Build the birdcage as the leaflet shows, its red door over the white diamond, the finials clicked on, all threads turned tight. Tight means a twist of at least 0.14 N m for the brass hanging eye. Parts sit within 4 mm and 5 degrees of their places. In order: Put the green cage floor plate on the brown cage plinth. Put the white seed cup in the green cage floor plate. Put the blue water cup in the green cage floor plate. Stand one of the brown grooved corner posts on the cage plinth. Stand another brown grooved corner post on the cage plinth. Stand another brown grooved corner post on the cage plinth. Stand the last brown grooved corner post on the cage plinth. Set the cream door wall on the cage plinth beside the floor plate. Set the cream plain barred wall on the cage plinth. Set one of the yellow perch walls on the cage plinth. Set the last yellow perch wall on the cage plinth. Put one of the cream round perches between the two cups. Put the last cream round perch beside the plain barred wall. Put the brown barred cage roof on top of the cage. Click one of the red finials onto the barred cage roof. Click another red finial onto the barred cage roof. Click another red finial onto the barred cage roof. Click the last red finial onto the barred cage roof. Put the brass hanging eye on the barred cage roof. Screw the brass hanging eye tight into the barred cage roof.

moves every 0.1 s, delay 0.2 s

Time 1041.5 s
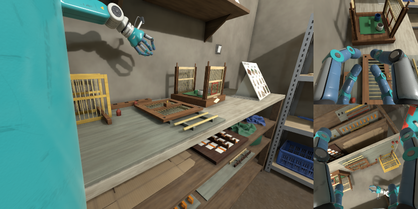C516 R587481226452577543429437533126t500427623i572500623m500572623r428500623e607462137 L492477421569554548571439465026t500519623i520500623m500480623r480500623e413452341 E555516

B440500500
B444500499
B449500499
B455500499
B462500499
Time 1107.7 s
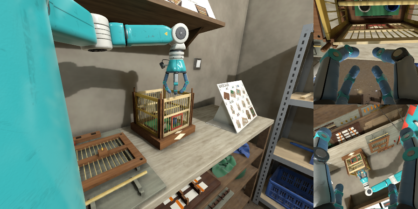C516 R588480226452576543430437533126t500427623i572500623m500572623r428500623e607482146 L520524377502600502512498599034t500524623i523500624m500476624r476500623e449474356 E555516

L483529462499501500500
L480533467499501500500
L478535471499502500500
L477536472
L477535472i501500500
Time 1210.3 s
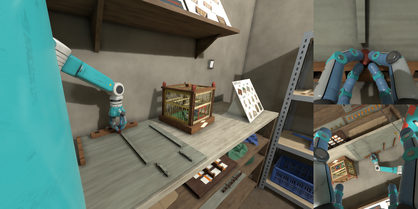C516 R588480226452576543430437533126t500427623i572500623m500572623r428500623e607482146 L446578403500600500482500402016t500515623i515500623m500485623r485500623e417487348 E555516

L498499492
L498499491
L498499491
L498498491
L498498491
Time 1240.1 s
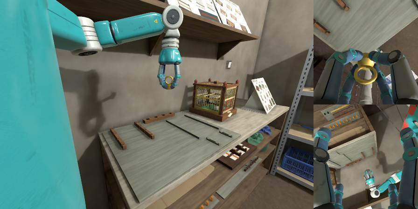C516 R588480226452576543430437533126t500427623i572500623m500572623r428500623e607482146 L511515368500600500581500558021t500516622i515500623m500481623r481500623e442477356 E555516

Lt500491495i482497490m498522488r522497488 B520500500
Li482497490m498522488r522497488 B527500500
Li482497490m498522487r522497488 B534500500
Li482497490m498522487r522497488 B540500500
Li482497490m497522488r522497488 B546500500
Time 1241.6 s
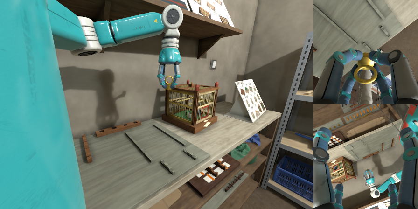C516 R588480226452576543430437533126t500427623i572500623m500572623r428500623e607482146 L511515368500600500582500558021t500516622i516500623m500482623r481500623e442477355 E555516

Lt499491496i482496491m497522488r522496488 B570500499
Li483496491m497522488r522496488 B567500499
Li483496491m497522488r522496488 B564500499
Li483496491m497522488r522496488 B561500499
Li483496491m497522488r522496488 B557500500
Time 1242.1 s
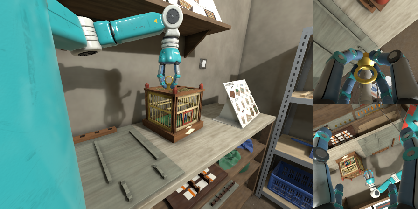C516 R588480226452576543430437533126t500427623i572500623m500572623r428500623e607482146 L511515368500600500582500558021t500516622i516500623m500482623r481500623e441477355 E555516

Li483496491m497522488r522496488 B551500500
Li483496491m497522488r522496488 B545500500
Li483496491m497522488r522496488 B540500500
Li483496491m497522488r522496487 B534500500
Li483496491m497522488r522496487 B527500500
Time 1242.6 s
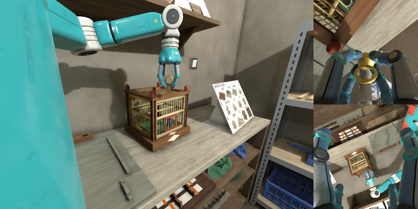C516 R588480226452576543430437533126t500427623i572500623m500572623r428500623e605482144 L511515368500600500582500558021t500516622i516500623m500482623r481500623e440477354 E555516

Li483496491m497522488r522496488 B520500500
Li483496491m497522488r522496488 B514500500
Li483496491m497522488r522496488
Lt499491496i483496492m497522488r522496488
Lt499491496i483496492m497522488r522496488
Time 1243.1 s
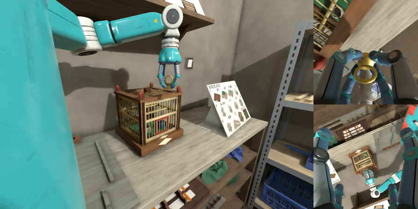C516 R588480226452576543430437533126t500427623i572500623m500572623r428500623e607482145 L511515368500600500582500558021t500516622i516500623m500482623r482500623e441477355 E555516

Lt499491496i483495492m496522488r522496488
Lt499491495i483495491m496522488r522496488
Lt499491495i483495491m496522488r522496488
Lt499491495i483495491m496522488r522496488
Lt499492496i483495491m496522488r522496488
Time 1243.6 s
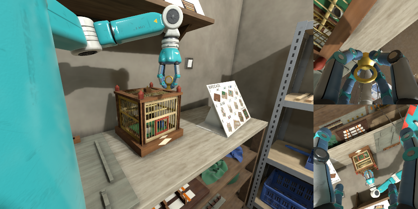C516 R588480226452576543430437533126t500427623i572500623m500572623r428500623e607482146 L511515368500600500582500558021t500516622i516500624m500482623r482500623e442477355 E555516

Lt499492496i483495491m496522488r522496488
Lt499492496i483495491m496522488r522495488
L499498500t499492496i483495491m496522488r522495488
L495498506500497500500t499492496i483495491m496522488r522495488
L489498514500493500500t499492496i483495491m496522488r522495488
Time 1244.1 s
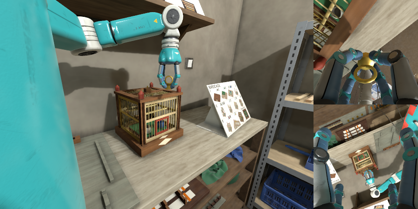C516 R588480226452576543430437533126t500427623i572500623m500572623r428500623e607482146 L511515368500600500582500558021t500516622i516500624m500482623r482500623e442477355 E555516

L484498522500489500500t499492496i483495491m496522488r522495488
L480498527500486500500t499492496i483495491m496522488r522495488
L479498530501485499500t499492496i483495491m496522488r522495488
L479498532501484499500t499492496i483495491m496522488r522495488
L478498533500484500500t499492496i483495491m496522488r522495488
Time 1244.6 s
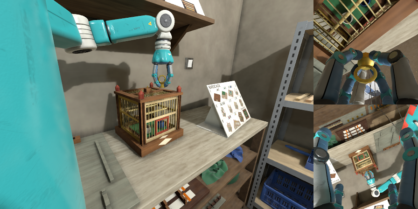C516 R588480226452576543430437533126t500427623i572500623m500572623r428500623e607482146 L503514381500600500568500574021t500516622i516500624m500482623r482500623e436475355 E555516

L478498533500484500500t499492496i484495491m496522488r522495488
L479498531500485500500t499492496i484495492m496522488r522495488
L480499529500486500500t499492496i484495492m496522488r522495488
L483499524500488500500t499492496i484495492m496522488r522495488
L487499518500491500500t499492496i484495492m496522488r522495488
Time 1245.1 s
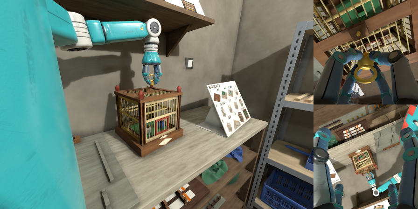C516 R588480226452576543430437533126t500427623i572500623m500572623r428500623e607482146 L493514397501600500546500589021t500516622i516500623m500482623r482500623e435474354 E555516

L492498510501495500500t499492496i484495492m496522488r522495488
Lt499492496i484495492m496522488r522495488
Lt499492496i484495492m496522488r522495488
L499498499500500500500t499492496i484495492m496522488r522495488
Lt499492496i484495492m496522488r522495488
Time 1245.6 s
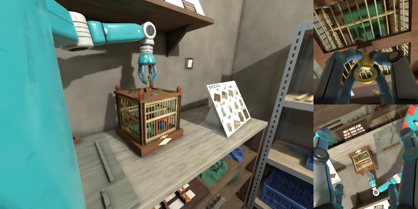C516 R588480226452576543430437533126t500427623i572500623m500572623r428500623e607482146 L488514404501600500535500594021t500516622i516500623m500482623r482500623e436474354 E555516

L500499500501500501500t499492496i484495492m496522488r522495488
L500500500t499492496i484495492m496522488r522495488
L500500500501500501500t499492496i484494492m496522488r522495488
L499501500501500501500t499492496i484494492m496522488r522495488
L499501500501500501500t499492496i484494492m496522488r522495488
L499502500t499492496i484494492m496522488r522495488
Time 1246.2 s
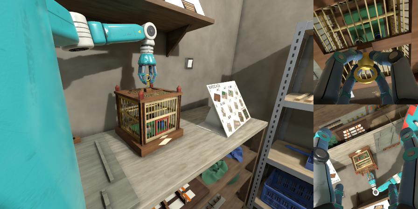C516 R588480226452576543430437533126t500427623i572500623m500572623r428500623e607482146 L488515404499600502535499594021t500516622i516500623m500482623r482500623e436474354 E555516

L500502499t499492496i484494492m496522487r522495488
L499502499t499492496i484494492m496522487r522495488
L499503500t499492496i484494492m496522487r522495488
L499503500t499492496i484494492m496522488r522495488
L499502499t499492496i484494492m496522488r522495488
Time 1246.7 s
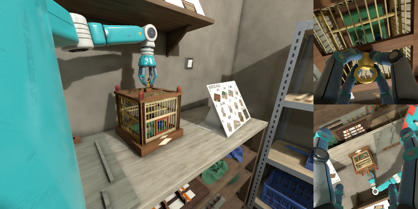C516 R588480226452576543430437533126t500427623i572500623m500572623r428500623e607482146 L488517404498600502535499594021t500517622i516500623m500482623r482500623e436474354 E555516

Lt499492496i484494492m496522488r522495488
Lt499492496i484494492m496522488r522495488
Lt499492496i484494492m496522488r522495488
L500498500500502500500t499492496i484494492m496521488r522495488
L500498500500517500500t499492496i484494492m496521488r522495488
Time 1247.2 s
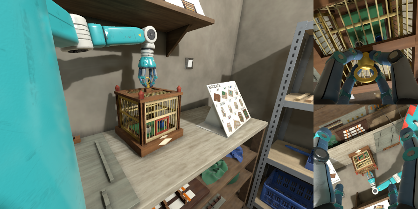C516 R588480226452576543430437533126t500427623i572500623m500572623r428500623e607482146 L488518404498600502535499594021t500517622i516500624m500482623r482500623e436475354 E555516

L499498499500536501500t499492496i484494492m495521488r522495488
L499498499500546501500t499492496i484494492m495522488r522495488
L499498500499549501500t499492496i484494492m495522488r522495488
L499498500499550501500t499492496i484494492m495522488r522495488
L499498499499549501500t499492496i484494492m495521488r522495488
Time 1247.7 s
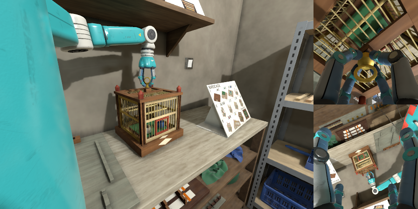C516 R588480226452576543430437533126t500427623i572500623m500572623r428500623e607482146 L488518404498600502579500562021t500517622i516500624m500482623r482500623e436475354 E555516

L499498499499550500500t499492496i484494492m495521488r522495488
L499499499499550500500t499492496i484494492m495522488r522495488
L499499500500549501500t499492496i484494492m495522488r522495488
L499499500500549501500t499492496i484494492m495522487r522495488
L499499500499549501500t499492496i484494492m495521488r522495488
